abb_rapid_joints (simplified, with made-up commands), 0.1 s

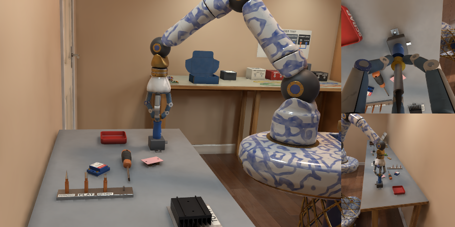R joints 35 33 11 97 -8 51 -167, 490 -219 128, -1 0 -100, -83 55 1, 21, tips 0 -18 146, 16 9 146, -16 9 146. Torso joints 536. Base. Camera 485 1044 458, -3 -97 -25, -100 2 5
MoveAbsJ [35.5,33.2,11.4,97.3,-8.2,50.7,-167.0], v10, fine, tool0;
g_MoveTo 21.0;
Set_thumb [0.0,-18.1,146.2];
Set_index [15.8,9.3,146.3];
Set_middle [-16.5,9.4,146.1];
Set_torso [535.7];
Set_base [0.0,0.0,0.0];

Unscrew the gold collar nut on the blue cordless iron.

MoveAbsJ [35.5,33.1,11.4,97.3,-8.0,50.7,-166.8], v10, fine, tool0;
g_MoveTo 15.3;
Set_thumb [0.0,-17.5,145.5];
Set_index [14.2,8.4,145.8];
Set_middle [-15.1,8.5,145.6];
Set_base [-0.1,-0.1,0.0];
